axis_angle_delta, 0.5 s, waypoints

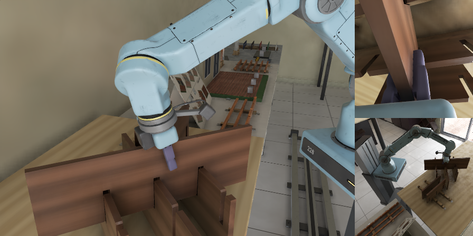R 632 139 170, -24 -7 -97, -24 97 -1, 12. Base. Camera 720 646 482, -18 -90 -39, -98 20 0

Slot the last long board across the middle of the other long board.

position: -0.1 0.0 -1.6; rotation: 0.42 0.84 0.35 1.0; gripper: 0.0
base: 0.0 0.0 0.0
